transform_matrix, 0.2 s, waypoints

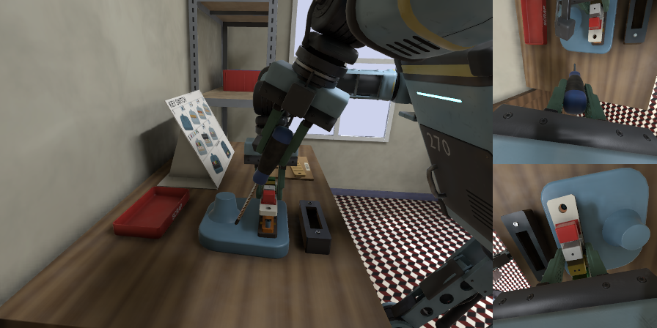R 488 25 95, -1 0 -100, 100 0 -1, 35. L 483 199 241, 38 -18 -91, -89 20 -41, 29. Base. Camera 487 644 364, 8 -95 -31, -100 -9 2
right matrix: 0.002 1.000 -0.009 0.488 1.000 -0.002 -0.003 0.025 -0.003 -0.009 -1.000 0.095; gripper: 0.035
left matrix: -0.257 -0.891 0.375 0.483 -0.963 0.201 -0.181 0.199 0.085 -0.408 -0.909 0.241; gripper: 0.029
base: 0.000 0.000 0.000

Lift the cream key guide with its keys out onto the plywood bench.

right matrix: 0.002 1.000 -0.009 0.487 1.000 -0.002 -0.002 0.005 -0.002 -0.009 -1.000 0.116; gripper: 0.026
left matrix: -0.257 -0.890 0.376 0.483 -0.963 0.201 -0.181 0.199 0.085 -0.408 -0.909 0.241; gripper: 0.000
